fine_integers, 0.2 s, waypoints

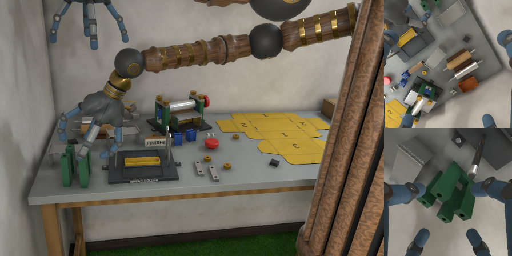R 425 604 123, 12 46 -88, -97 25 0, 103, tips 0 -61 179, 61 0 178, 0 61 179, -61 0 179. L 629 551 397, 0 0 -100, 0 100 0, 195, tips 0 110 179, 110 0 179, 0 -110 179, -110 0 179. Base. Camera -489 649 594, 84 -35 -41, -36 -93 6
42480,60443,12327,-16671,21456,4280,10252,0,-6117,17876,6128,36,17847,45,6095,17852,-6096,-45,17876,62906,55084,39714,55,31413,-13,19540,0,10974,17883,10984,-1,17878,0,-10983,17879,-10982,-1,17879,0,0,0

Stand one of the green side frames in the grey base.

42581,60371,11748,-16603,21427,4218,10302,0,-6163,17876,6142,35,17843,45,6108,17846,-6104,-45,17871,62904,55087,39714,82,31403,3,19540,0,10977,17882,10985,0,17878,0,-10986,17877,-10984,-1,17878,5,-2,-1
